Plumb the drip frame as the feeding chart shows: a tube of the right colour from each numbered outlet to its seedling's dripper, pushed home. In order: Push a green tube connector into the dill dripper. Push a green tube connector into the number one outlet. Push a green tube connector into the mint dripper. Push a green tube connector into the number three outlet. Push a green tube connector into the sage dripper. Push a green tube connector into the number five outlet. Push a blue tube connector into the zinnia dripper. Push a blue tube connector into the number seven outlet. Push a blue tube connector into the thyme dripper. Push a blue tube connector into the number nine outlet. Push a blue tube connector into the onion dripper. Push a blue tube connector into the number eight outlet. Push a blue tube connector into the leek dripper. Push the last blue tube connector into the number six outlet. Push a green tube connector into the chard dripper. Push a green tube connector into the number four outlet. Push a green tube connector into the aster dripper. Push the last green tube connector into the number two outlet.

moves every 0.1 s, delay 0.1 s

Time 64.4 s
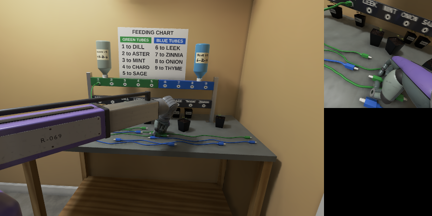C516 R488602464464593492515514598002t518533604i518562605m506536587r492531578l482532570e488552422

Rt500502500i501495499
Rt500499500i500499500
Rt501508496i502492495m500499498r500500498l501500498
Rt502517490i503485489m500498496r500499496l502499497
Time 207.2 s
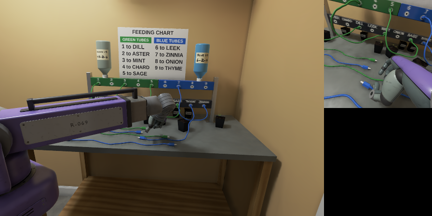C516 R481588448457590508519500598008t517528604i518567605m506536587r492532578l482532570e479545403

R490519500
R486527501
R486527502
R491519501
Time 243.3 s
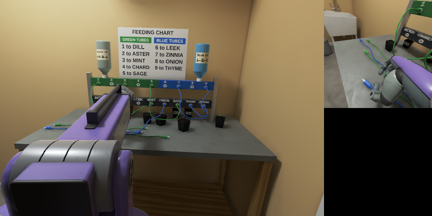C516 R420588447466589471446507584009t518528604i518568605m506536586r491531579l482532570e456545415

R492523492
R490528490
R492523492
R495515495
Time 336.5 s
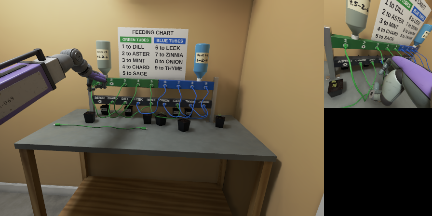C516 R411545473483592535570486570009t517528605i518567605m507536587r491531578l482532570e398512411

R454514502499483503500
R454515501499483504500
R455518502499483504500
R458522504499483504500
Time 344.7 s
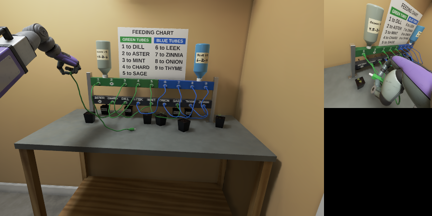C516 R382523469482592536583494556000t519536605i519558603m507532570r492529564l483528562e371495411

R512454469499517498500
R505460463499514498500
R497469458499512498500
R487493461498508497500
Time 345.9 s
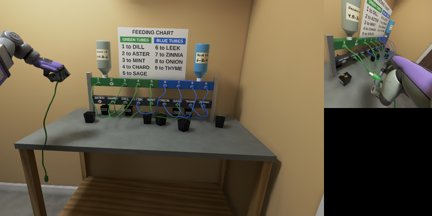C516 R376535458505593537597487522000t519536605i519557603m507532570r492529564l483528562e353502406

R499540536500505499500
R500539538500505499500
R501537540500505499500
R504533543499505499500
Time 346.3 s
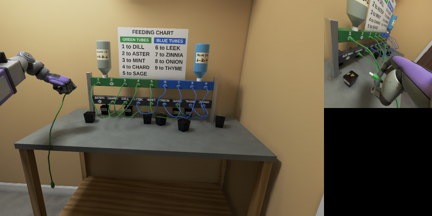C516 R375553473509593535598485514000t519536605i519557603m507532570r492529564l483528562e349516422

R507530545499505499500
R512526546500504499500
R517523546500504499500
R525520543500504500500
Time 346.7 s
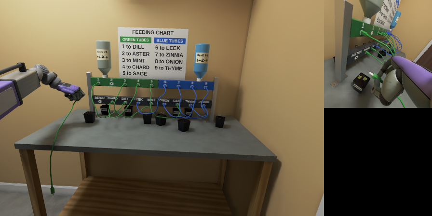C516 R378566493514593533598483507000t519536605i519557603m507532570r492529564l483528562e349527444

R533518538500503500500
R535514528
R532509518
R525506510
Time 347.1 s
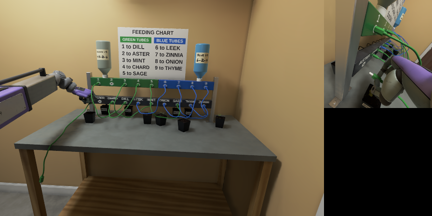C516 R392574509515594532598483504000t519536605i519557603m507532570r492529564l483528562e360535463

R516503504
R508500500
R503499499
hold
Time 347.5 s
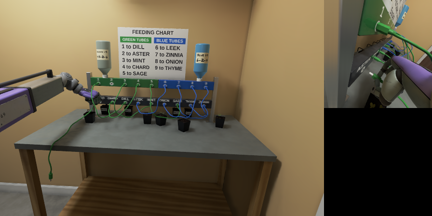C516 R396575510515593532598483504000t519536605i519557603m507532570r492529564l483528562e363536465

hold
hold
hold
hold
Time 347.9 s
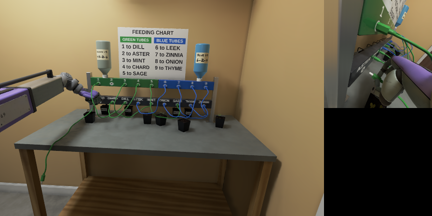C516 R396575511515593532598483504000t519536605i519557603m507532570r492529564l483528562e364536465

hold
hold
hold
hold
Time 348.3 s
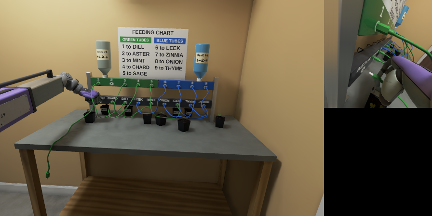C516 R396575511515593532598483504000t519536605i519557603m507532570r492529564l483528562e363536465

hold
hold
hold
hold
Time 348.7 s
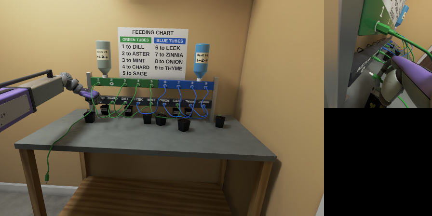C516 R396575511515593532598483504000t519536605i519557603m507532570r492529564l483528562e363536465

hold
hold
hold
hold
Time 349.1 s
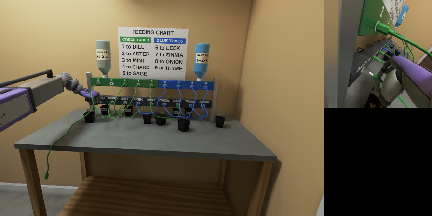C516 R396575511515593532598483504000t519536605i519557603m507532570r492529564l483528562e363536465

hold
hold
hold
hold
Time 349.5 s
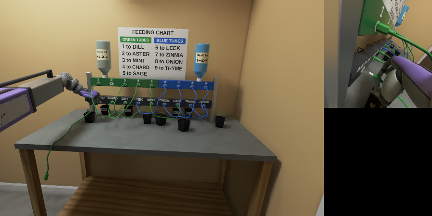C516 R396575511515593532598483504000t519536605i519557603m507532570r492529564l483528562e363536465

hold
hold
hold
hold
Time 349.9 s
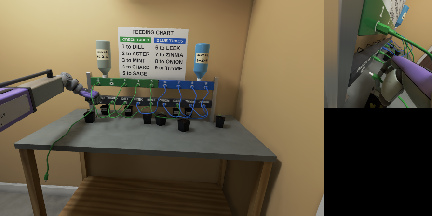C516 R396575511515593532598483504000t519536605i519557603m507532570r492529564l483528562e363536465

hold
hold
hold
R501498502498500500500
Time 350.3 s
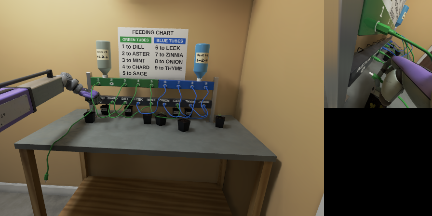C516 R396575511515593532598483504000t519536605i519557603m507532570r492529564l483528562e363536465

R501498505495500499500
R501498506494500499500
R501498505495500500500
R501497505495500500500
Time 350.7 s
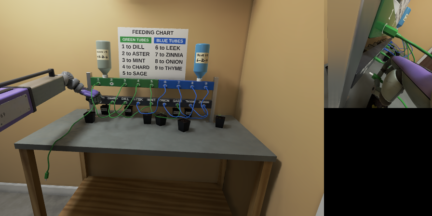C516 R396575513516595526598482505000t519536605i519557603m507532570r492529564l483528562e363535469

R501497505494499500500
R501498505496499500500
R501499503
R501499503
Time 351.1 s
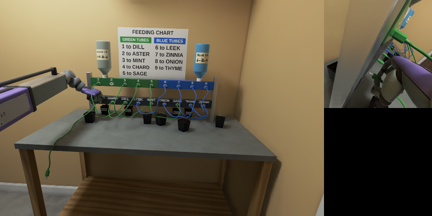C516 R396575515516597520598482507000t519536605i519557603m507532570r492529564l483528562e363534474

R501499503500500500500
R501499503
R500498503
R500499503
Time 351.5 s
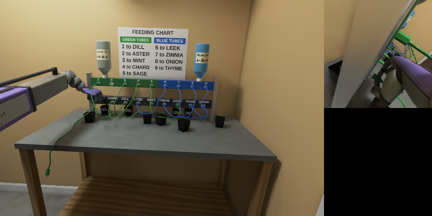C516 R396575516516597520598482507000t518536605i519557603m507532570r492529564l483528562e363534476

R501499499
R500499498
hold
hold
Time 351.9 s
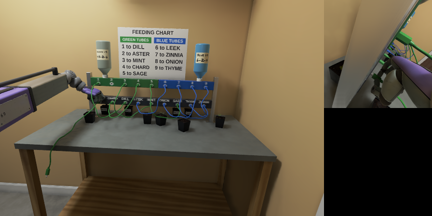C516 R396575517516597520598482507000t519536605i519557603m507532570r492529564l483528562e363534476

hold
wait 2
R500499499
R499499501
R498499503
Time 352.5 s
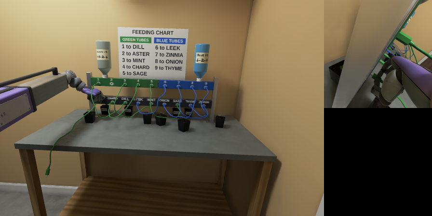C516 R396575517516597520598482507000t519536605i519557603m507532570r492529564l483528562e363534476

R498500505
R499500506
R499500507
R499500509
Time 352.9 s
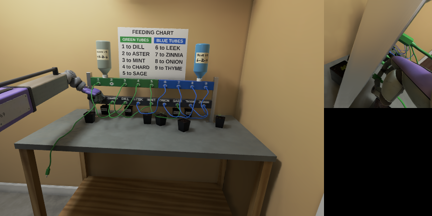C516 R396575518516597520598482506000t518537605i519558603m507532570r492529564l483528562e363534477

R499501510
hold
R498501506
hold
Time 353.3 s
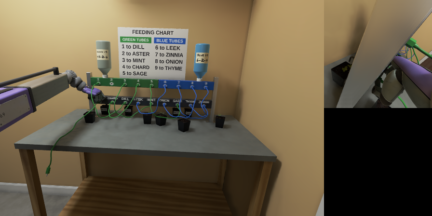C516 R396575519516597520598482506000t517537604i519558603m507532570r492529564l483528562e363534479

hold
hold
R499500501t502514490i503487491r499500499l500500501
R500499497500500500500t501504498i501496498r500500499
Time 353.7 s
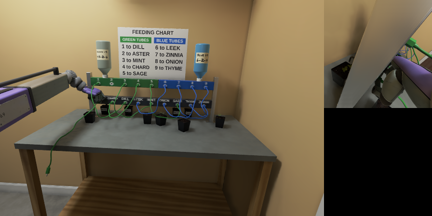C516 R396575519516597521598482506000t517537604i519558603m507532570r492529564l483528562e363534479

R500498497t499500500i500501500r501500500l501500500
Rt499499500r501500500l501500500
R500496498t499499500i500501500
R500494497t500498500r499500500
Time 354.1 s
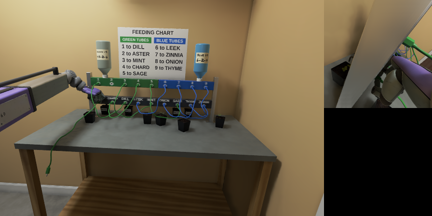C516 R396575519516597520598482506000t518536605i519560604m507532570r493529564l482528563e363534478

R499491497t500496499i500502500
R499488497t500493500i499506501m500500503r499500503l500501502
R500491497t500493500i499507502m500501510r499499506l500503505
Rt500496500i499505501m500502512r499501510
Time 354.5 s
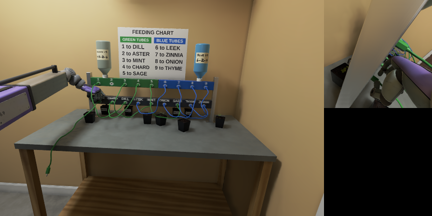C516 R396571518516597520598482506002t518530605i519563604m507532571r493529566l482528564e362531477

Rm500502511
Rm499503508r499502506l501501502
R499498497t500502500i500498500m499503506r499502504l501502504
R492498491502500500500t500505500i500495500
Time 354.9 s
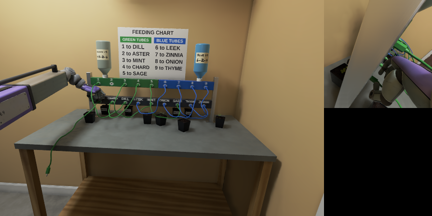C516 R396571518516597520598482506008t518528604i518567605m506535584r492530575l482531568e363531477

R485497483504500500500
R478495474505499501500i501495499
R473493467506499501500t500502500i501495499
R469490460506499501500
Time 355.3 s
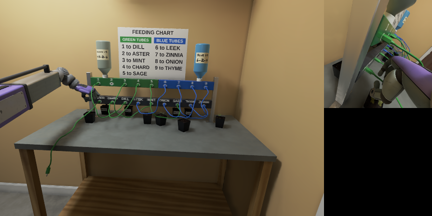C516 R388570510515595526598483506001t518533604i518562605m506536587r491532578l482532570e358530469

R469488455506499501500t500502499
R471487452504500502500t500503500
R474490451502503503500t500501499
R476503453501509504500t500502498i500496498m500499498r500499498l501500499
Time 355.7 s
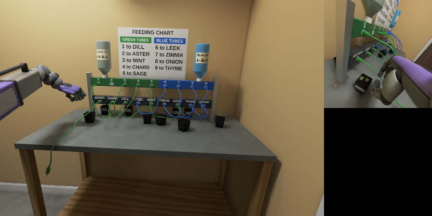C516 R376565491513593534599484505000t518535604i519559604m506536587r491532578l482532571e348528447

R477517455501515504500t500500499i499500500m501500500r500499500l501500500
R481526457500518504500t500501500i500501500m501500500
R486529457500519505500m500501501
R489530455502519505500t500501501
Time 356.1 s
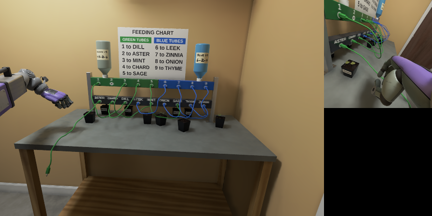C516 R367573471515593533598490484000t518536603i519558604m507536587r491531578l482532570e340532433

R490531455502518504500
R492533457502519504500
R493536462502519504500
R497534470502516503500
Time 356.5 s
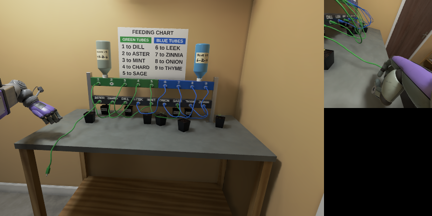C516 R364587453518593533591497458000t518537604i519559604m506537587r491531579l482532570e337542422

R500530479501512502500
R503524487500508502500
R504520491499506501500
R504514495
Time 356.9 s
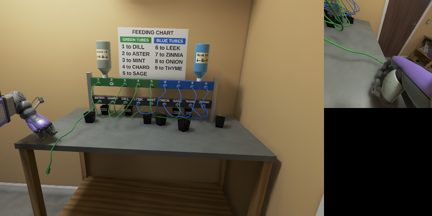C516 R364599445521592532583500444000t518537604i519559604m506537587r491531579l482532570e337552418

R505509497
R509504498500502500500
R514501498500503500500
R520499498500505500500
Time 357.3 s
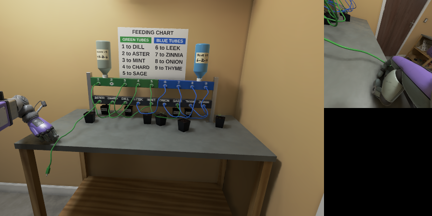C516 R367602444522593530581500441000t518537604i519559604m506537587r491531579l482532570e339556418

R525499498500506500500
R530499498500506500500
R533499498500507500500
R534499497500507500500
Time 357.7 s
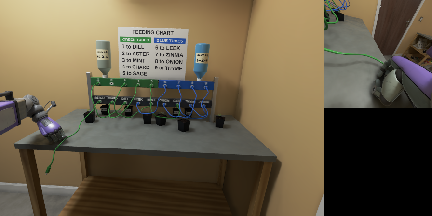C516 R378602444524593528576500435000t518537604i519559604m506537587r491531579l482532570e347556420

R534500497500507500500
R535499497500507500500
R534499498500507500500
R535499497500507499500
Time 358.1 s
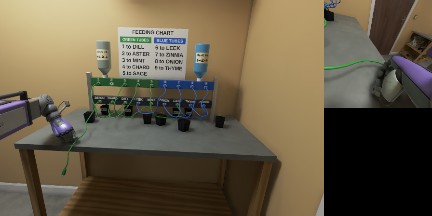C516 R393602443527593525568500427000t518537604i519559604m506537587r491531579l482532570e360555423

R535499497500506499500
R535499497500506500500
R536499497500507500500
R541500496500507499500
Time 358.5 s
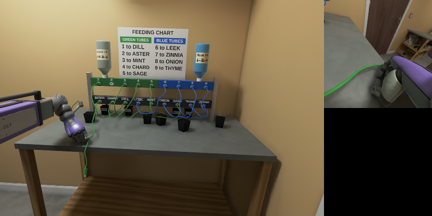C516 R408602442529593522561500421000t518537604i519559604m506537587r491531579l482532570e372555426

R547500495500507499500
R550499494501507499500
R549499493501506499500
R541499493500505500500
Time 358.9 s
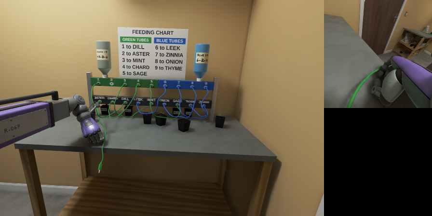C516 R428602441532593520552500415000t518537604i519559604m506537587r491531579l482532570e389556428

R533499494500504500500
R528499495500503499500
R525499495500502499500
R519499496
